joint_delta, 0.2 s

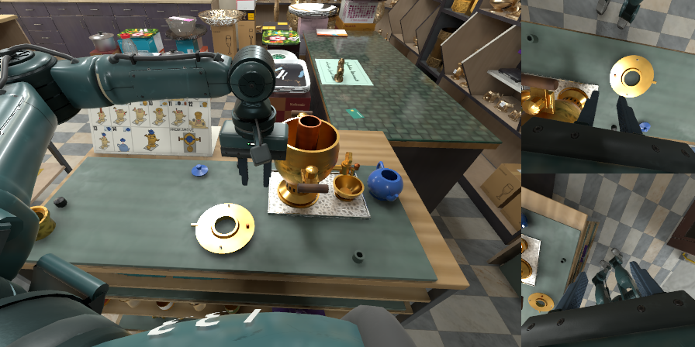R joints 135 70 -113 124 114 -99 87, 335 -288 312, -1 0 -100, -57 -82 0, 72. L joints 92 47 -88 115 92 -93 -95, 408 174 200, 1 0 -100, -30 96 0, 32. Torso joints 477. Base. Head 23 44. Camera 104 33 539, 66 28 -70, 39 -92 0

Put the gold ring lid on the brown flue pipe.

R495502497504493505500500 L457532467526446541504500 T505 B500500500
